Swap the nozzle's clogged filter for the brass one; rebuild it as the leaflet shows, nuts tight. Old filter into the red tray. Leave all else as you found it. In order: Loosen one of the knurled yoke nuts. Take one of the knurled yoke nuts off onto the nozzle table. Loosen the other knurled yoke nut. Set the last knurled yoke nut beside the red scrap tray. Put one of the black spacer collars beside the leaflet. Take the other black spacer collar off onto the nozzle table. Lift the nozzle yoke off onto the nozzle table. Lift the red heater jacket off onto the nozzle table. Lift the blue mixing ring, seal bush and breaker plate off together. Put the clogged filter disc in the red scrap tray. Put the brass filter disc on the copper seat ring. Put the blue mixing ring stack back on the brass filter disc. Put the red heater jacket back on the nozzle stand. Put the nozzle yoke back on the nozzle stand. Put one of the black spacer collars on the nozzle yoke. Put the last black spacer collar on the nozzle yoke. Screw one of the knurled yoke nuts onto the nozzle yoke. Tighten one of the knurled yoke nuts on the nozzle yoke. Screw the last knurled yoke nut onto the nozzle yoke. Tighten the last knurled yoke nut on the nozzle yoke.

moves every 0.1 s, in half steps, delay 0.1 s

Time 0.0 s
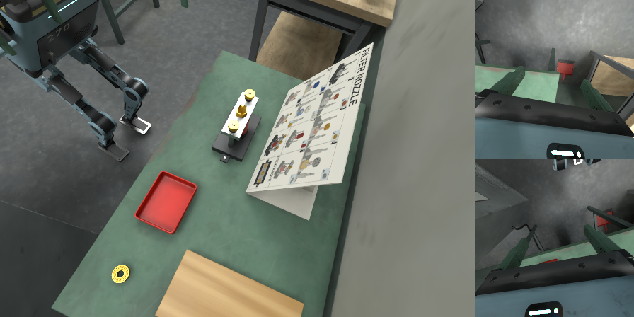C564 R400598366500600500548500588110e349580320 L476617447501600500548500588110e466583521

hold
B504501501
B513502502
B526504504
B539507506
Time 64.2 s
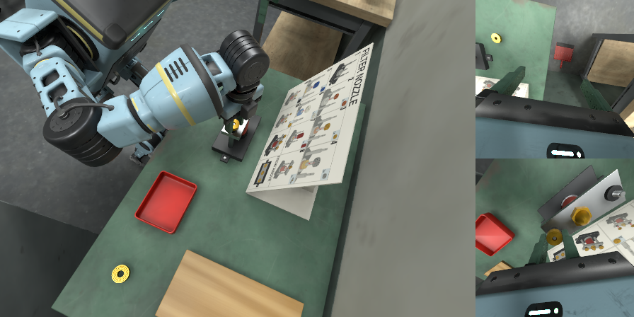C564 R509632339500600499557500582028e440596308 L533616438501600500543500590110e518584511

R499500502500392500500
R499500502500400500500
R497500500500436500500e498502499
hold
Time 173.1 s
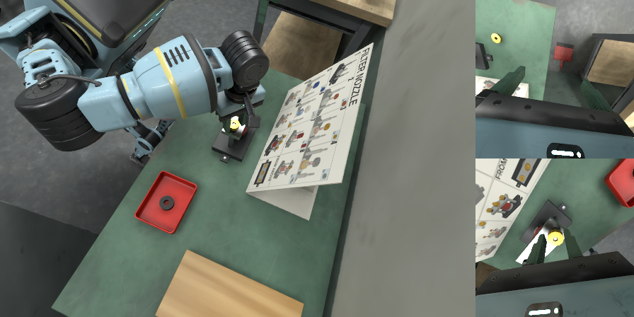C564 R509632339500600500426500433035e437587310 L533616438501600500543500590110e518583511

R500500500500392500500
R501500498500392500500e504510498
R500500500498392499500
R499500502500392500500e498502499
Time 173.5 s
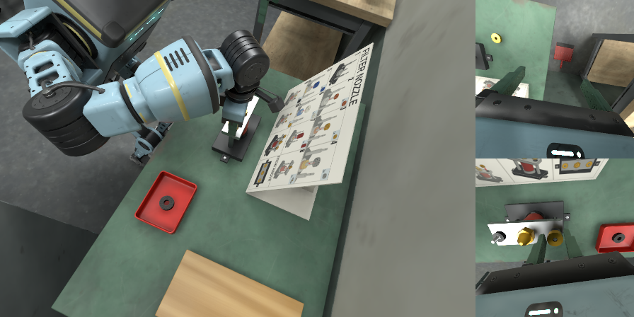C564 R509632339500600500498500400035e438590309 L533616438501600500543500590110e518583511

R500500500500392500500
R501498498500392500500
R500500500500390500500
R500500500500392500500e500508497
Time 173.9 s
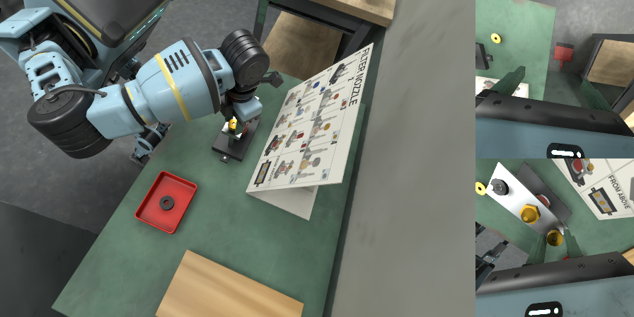C564 R509631339500600500572500431035e439592309 L533617438501600500543500590110e518583511

R500500500500392500500
R500500500500392500500
R500502500500392500500
R500500500501392498500e500508497
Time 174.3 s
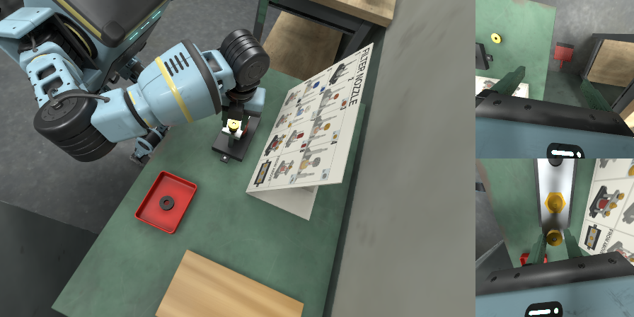C564 R509632339500600500599500515035e440594309 L533617438501600500543500590110e518583511

R500500500500392500500
R498500499498392499500
R501500498500394500500
R501500498500392500500
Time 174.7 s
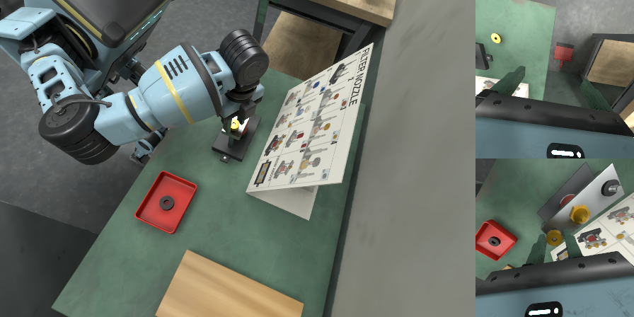C564 R509631339500600500565500576035e440597308 L533616438501600500543500590110e518583511

R500500500500390500500e503508500
R500500500500392500500
R500498500498400499500
R500500500498436499500
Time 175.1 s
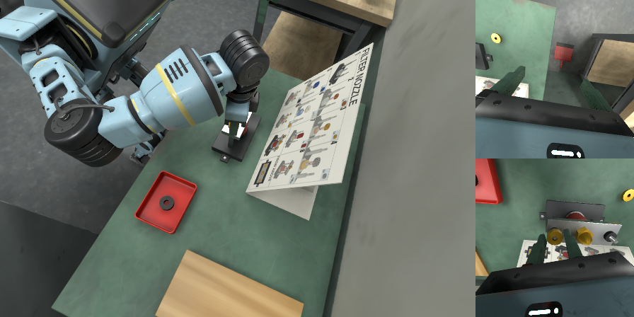C564 R509631339500600500484500599035e441599308 L533617438501600500543500590110e518583511

R500502500500478500500
hold
hold
R500500500500546500488e499488502
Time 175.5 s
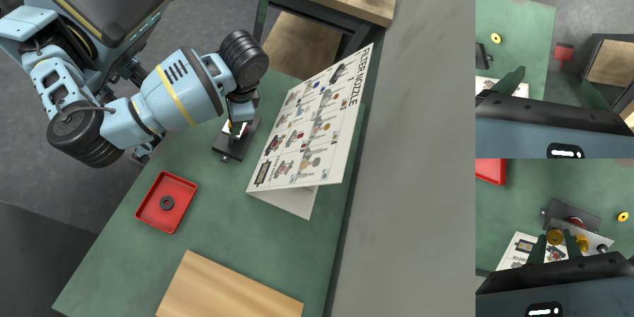C564 R509632339500600500480500598035e441599308 L533617438501600500543500590110e518583511

R500500500500592500500
R500500500500608500500
R500500500502608501500
R500500500502608501500e494488501
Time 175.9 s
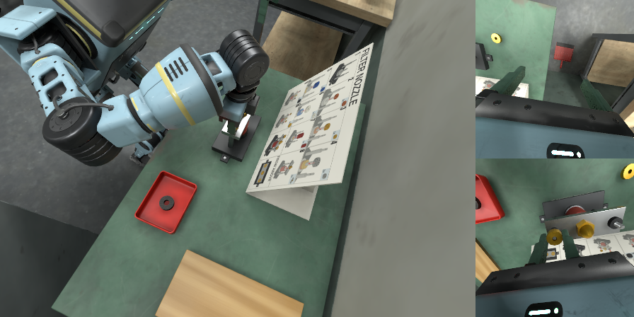C564 R509632339500600500552500585028e440597308 L533617438501600500543500590110e518583511

R499500502500608500492
R499500502500608500500
R500500503500608500500
R500500503500608500500e498486503
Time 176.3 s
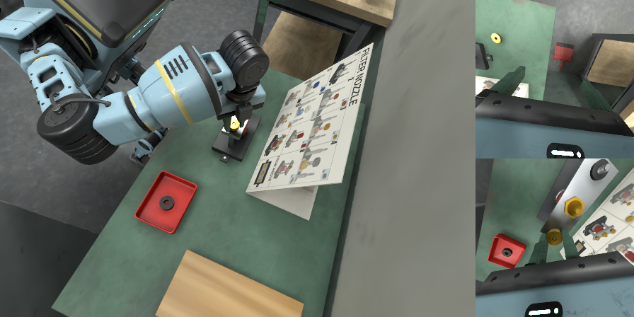C564 R509632339500600499600500510028e439595308 L533616438501600500543500590110e518583511

R500500503500606500500
R500500503500608500500
R502500501503608500500e496486502
R503500502501608498500
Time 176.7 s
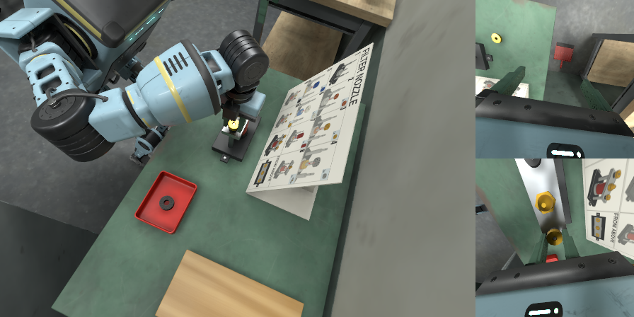C564 R508632339500600500575500434028e438592309 L533616438501600500543500590110e518583511

R503500502500608500500
R503500502500608500500
R503500502500608500500e496484505
R503500502501608498500
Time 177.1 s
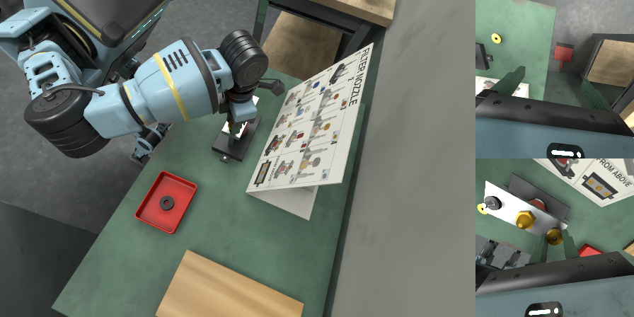C564 R508632339500600500513500401028e438589309 L533616438501600500543500590110e518583511

R504502501501608498500
R504502501500608500500
R504502501500608500500e495482506
R504502501501608498500
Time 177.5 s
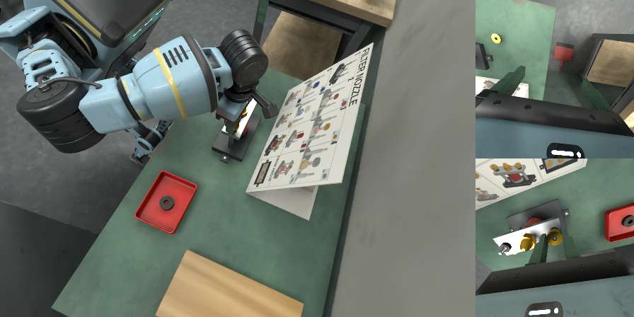C564 R508632339500600500437500422028e437586310 L533616438501600500543500590110e518583511

R504502501500608500500
R503502500502610501500
R503502500501608498500e494478508
R503502500500608500500
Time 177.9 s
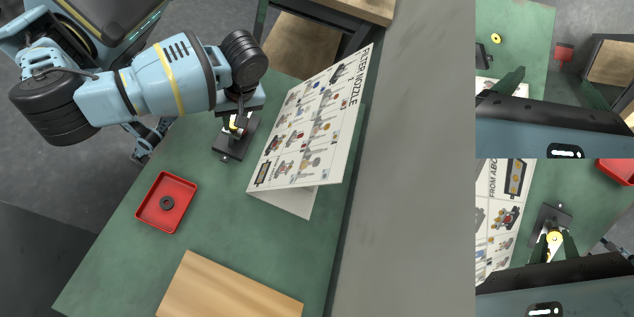C564 R509632339500600500400500493028e436582312 L533617438501600500543500590110e518583511

R503502500500608500500
R502502501500608500500
R502502501502600501500
R502502501502562501500
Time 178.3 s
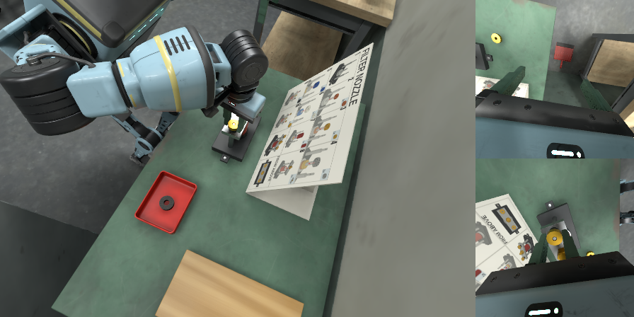C564 R509632339500600500426500567028e435579313 L533617438501600500543500590110e518583511

R500502500500522500500
hold
hold
R500502500500454500510
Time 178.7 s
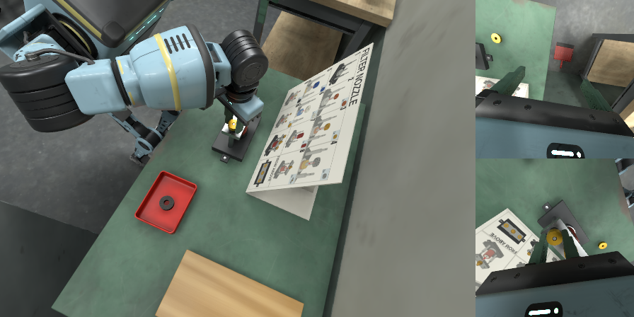C564 R509632339500600500433500574028e435578314 L533617438501600500543500590110e518583511

R500502500500408500507e508530486
R500502500500392500500
R500500500500394500500
R500498500500392500500
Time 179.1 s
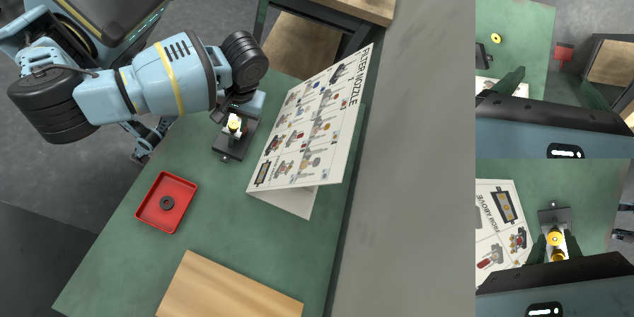C564 R509632339500600500400500509035e436584311 L533617438501600500543500590110e518583511

R500500500500392500500
R500500500501392498500
R500500500500392497500
R500500500498392499500e504510498
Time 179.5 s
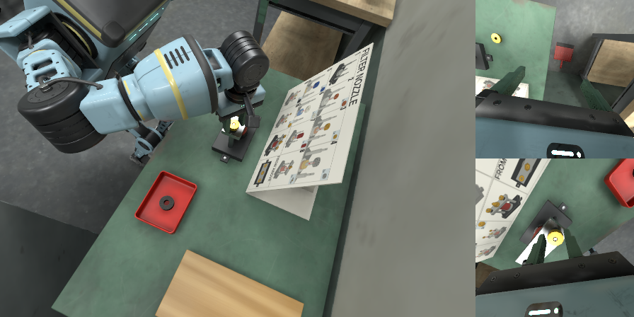C564 R509632339500600500426500433035e437588309 L533617438501600500543500590110e518583511

R501500498500392500500
R501498498500392500500e501506498
R498500499500392500500
R499500502498392499500e501506498
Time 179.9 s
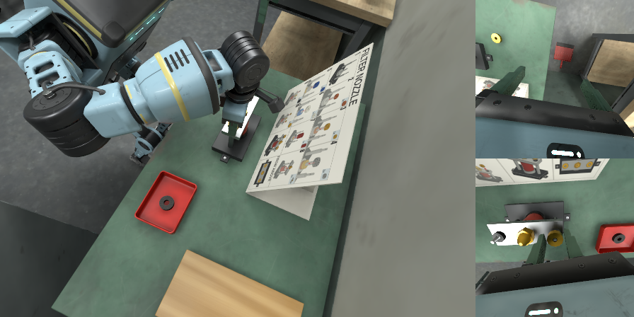C564 R509632339500600500509500400035e438590309 L533616438501600500543500590110e518583511

R500502500498392499500
R501500498500392500500
R500500500500394500500e502512497
R500500500500394500500
